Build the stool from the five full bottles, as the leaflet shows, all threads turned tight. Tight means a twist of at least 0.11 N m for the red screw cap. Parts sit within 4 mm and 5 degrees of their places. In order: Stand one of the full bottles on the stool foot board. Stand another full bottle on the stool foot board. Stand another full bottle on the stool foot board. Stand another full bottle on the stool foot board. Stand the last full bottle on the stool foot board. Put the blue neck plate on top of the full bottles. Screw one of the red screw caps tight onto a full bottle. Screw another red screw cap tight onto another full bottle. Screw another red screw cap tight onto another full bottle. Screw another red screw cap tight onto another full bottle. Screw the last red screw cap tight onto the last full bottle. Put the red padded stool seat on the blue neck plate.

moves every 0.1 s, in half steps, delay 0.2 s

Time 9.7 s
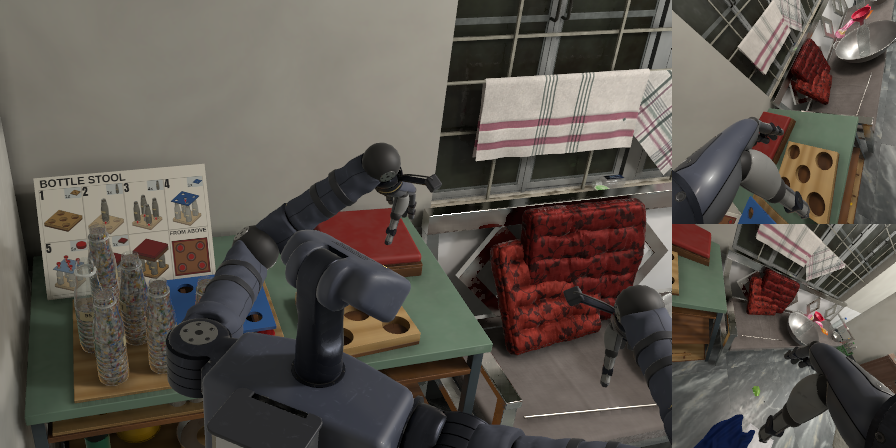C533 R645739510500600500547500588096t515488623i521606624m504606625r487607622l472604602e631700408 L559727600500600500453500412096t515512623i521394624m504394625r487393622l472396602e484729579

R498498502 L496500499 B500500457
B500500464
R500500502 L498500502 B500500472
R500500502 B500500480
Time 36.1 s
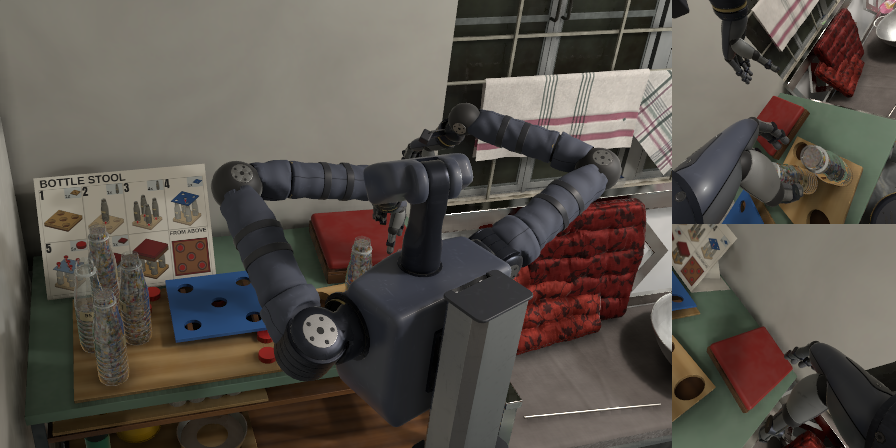C533 R570738678500600500439500579096t515488623i521606624m504606625r487607622l472604602e657699624 L545747622500600500480500402065t515494625i524413626m506414625r490459562l479460555e462691566

L375500505498490500500r500500502e425524433
L375498505498490502500l500500501
L373500507500490502500r500501501l500500501
L372500509500490500500r500501501
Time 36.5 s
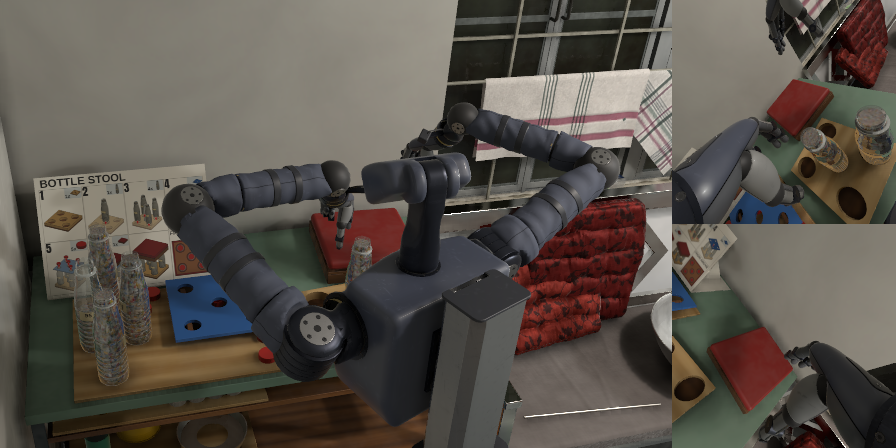C533 R570739678500600500439500579096t515488623i521606624m504606625r487607622l472604602e657699624 L516747624501600500488500401067t515494625i524412626m506413625r490459564l478460558e444697551

L372500509500490500500r500501501
L372498509500488502500e466520441
L373498507500488502500l501501501e473516446
L375498507500490500500e478520455
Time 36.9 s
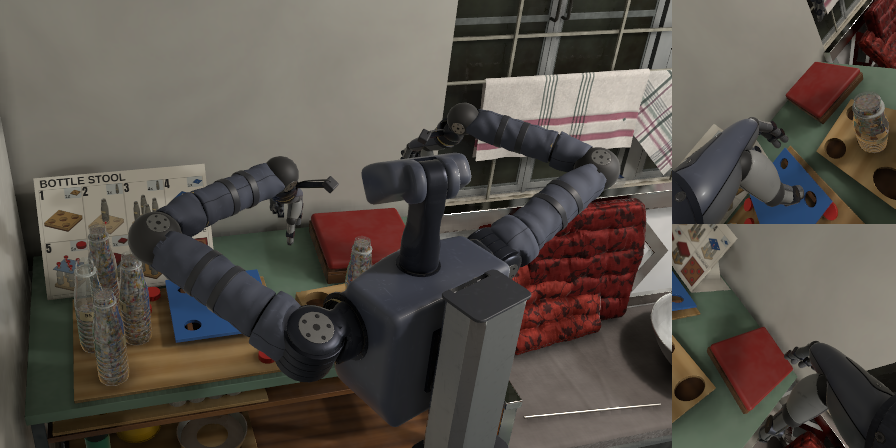C533 R570739678500600500439500579096t515488623i521606624m504606625r487607622l472604602e657699624 L488747626500600500495500400067t515494625i524412626m506413625r490460566l478460559e435703538

L373500507500490500500e481522462
L372500509500490500500e485520469
L372498509502490502500
L373498507502488502500
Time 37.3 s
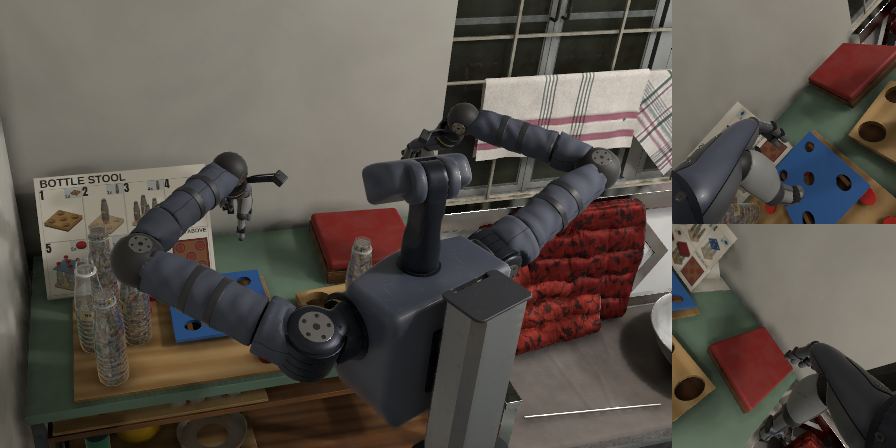C533 R570738678500600500439500579096t515488623i521606624m504606625r487607622l472604602e657699624 L460746628501600499504499400067t515494625i524412626m506413625r490460566l479461560e430708529

L373498507500488500500
L375498507500490500500
L372500509500490502500
L372500509500490502500e505506525
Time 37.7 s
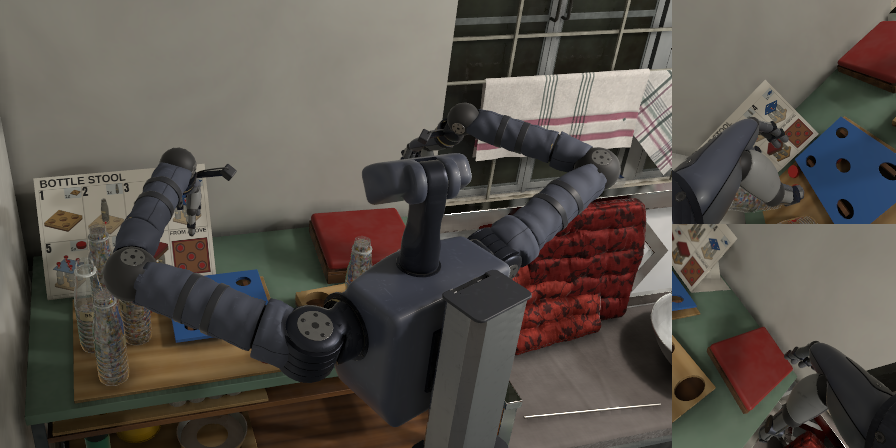C533 R570738678500600500439500579096t515488623i521606624m504606625r487607622l472604602e657699624 L432746630501600500512500401067t515494625i524412626m506413625r490460566l479461560e429712528

L377500508500490502500e510504536
L385500507502490502500e514504543
L395504509502490500500
L407508507500492502500
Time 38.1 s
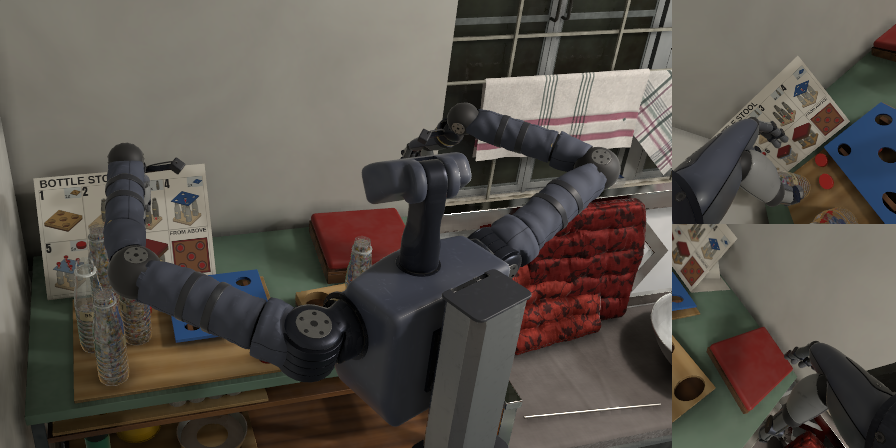C533 R570739678500600500439500579096t515488623i521606624m504606625r487607622l472604602e657699624 L404746632501600499519499402067t515494625i524412626m506413625r490460566l479461560e431713536

L428512507500494502500
L452510505502494502500
L479506502
hold
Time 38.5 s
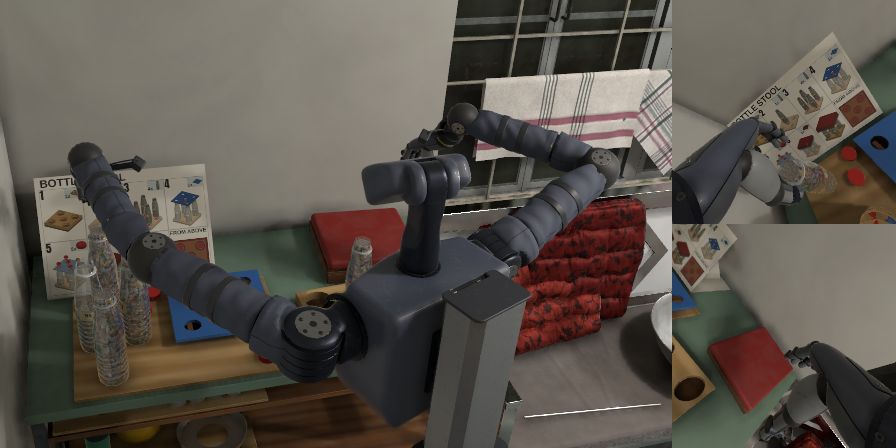C533 R570739678500600500439500579096t515488623i521606624m504606625r487607622l472604602e657699624 L385748634501600500524500403067t515494625i524412626m506413625r490460566l479461560e438715550

hold
hold
L498524498t500493500i500507500m500508500
L497544495t500489500i500511500m500512500
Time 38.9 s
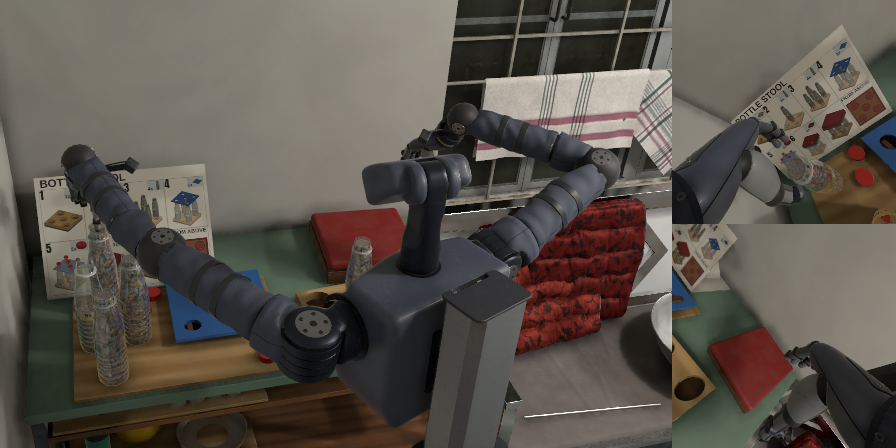C533 R570738678500600500439500579096t515488623i521606624m504606625r487607622l472604602e657699624 L384749634500600500525500403067t515494625i524412626m506413625r490460566l479461560e438715551

L497542495t500489500i500511500m500512500
L498528500t500490500i500512500m500512500
L500514500t500490500i500512500m500505500
L502506500t500490500i500506500m500506500
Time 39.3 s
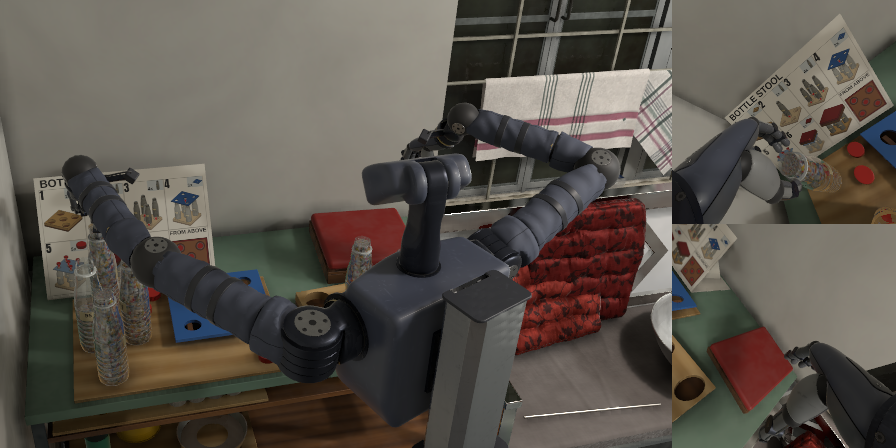C533 R570738678500600500439500579096t515488623i521606624m504606625r487607622l472604602e657699624 L383756633500600500525500403044t515484625i524424626m506425625r490460566l479461560e435720548

Lt500496500i500504500m500504500
Lt501486496i498509497m500508497r500500499l500500499
Lt503472490i498516495m499514494r500500497l500500497
Lt502477493i498512497m499510496l501500497
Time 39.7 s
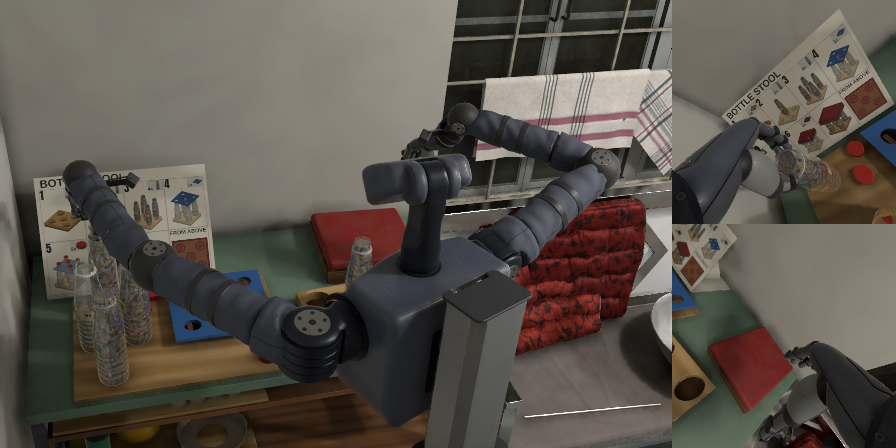C533 R570739678500600500439500579096t515488623i521606624m504606625r487607622l472604602e657699624 L383757633500600500525500403032t515478625i524431626m506431626r490460566l479461559e435720547

Lt502479494i499510497m500508497r500500497
Lt502481495r500500497l501499497
Lt502482495
Lm500508497r500500497l500500498
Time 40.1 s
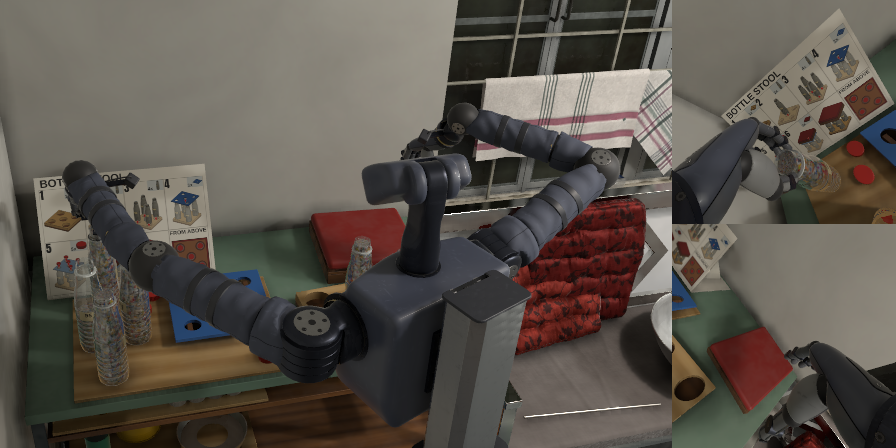C533 R570739678500600500439500579096t515488623i521606624m504606625r487607622l472604602e657699624 L383758633500600500525500403029t515477624i524432625m506432625r490460562l479461556e435720547

Lt502483496i498509498r500500497l500500498
Ll500500498
Lt502481495r500499498l500499498
hold
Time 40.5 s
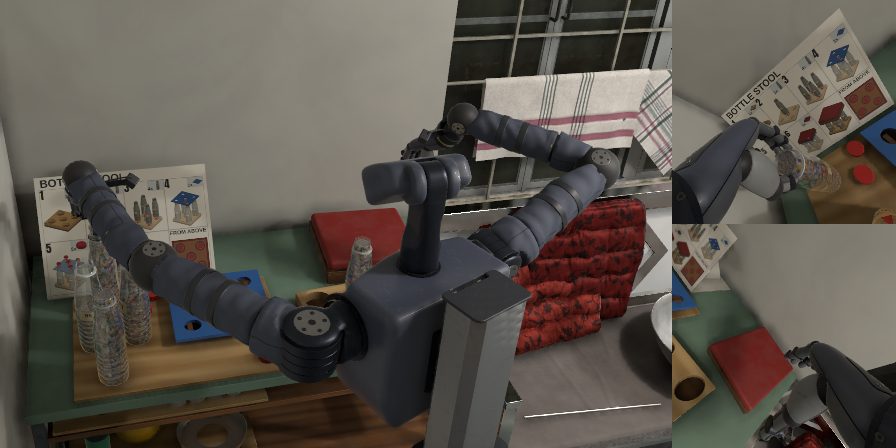C533 R570739678500600500439500579096t515488623i521606624m504606625r487607622l472604602e657699624 L383758633500600500525500403030t515477624i524433625m506432625r490460559l479460553e435720547

L500498500
L500488500t502482495r499499499l500499499
L500474500
L502454500t502481495i499511497r500499499
L508442499t502478494i498512497m499510497r500498499
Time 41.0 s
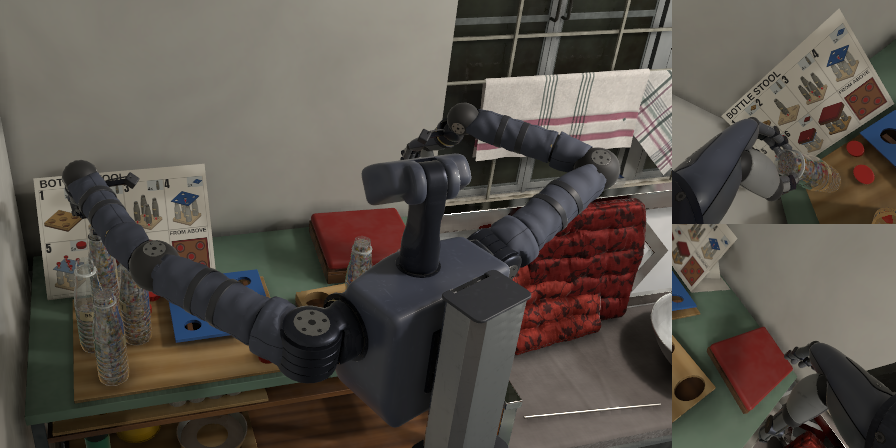C533 R570739678500600500439500579096t515488623i521606624m504606625r487607622l472604602e657699624 L383756633500600500525500403030t515477624i524432625m506432625r490459557l478459551e436719548

L532452504t502475492i498514496m499511496
L555472508498502500500t503474492m500512496e483482460
L570486509498504500500t503474492e482484456
L587492512500508500500t503475492m500511496e484490456
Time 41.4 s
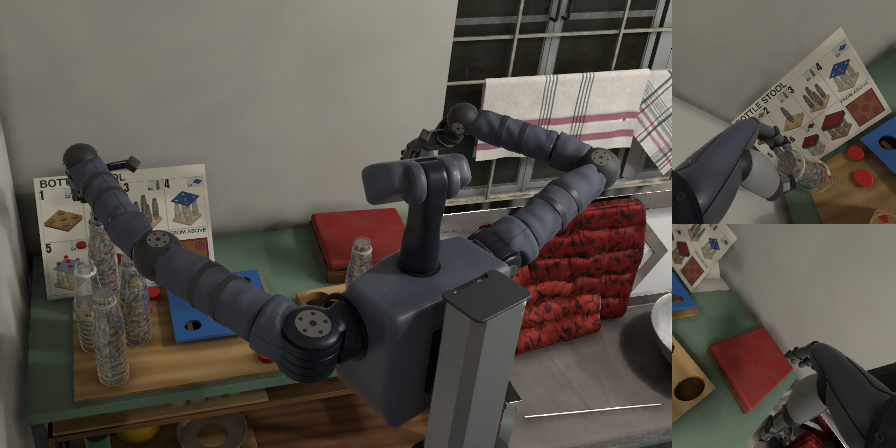C533 R570739678500600500439500579096t515488623i521606624m504606625r487607622l472604602e657699624 L388747634500600500525500403029t515476624i524433625m506432625r490457556l478459551e435714545

L605496517500510500500e488494465
L612498521500512498500t502477493i498513496m499510496e494492479
L612498521500514498500t502478494i498512496e498494487
L610498519500514498500t502479494e502490500
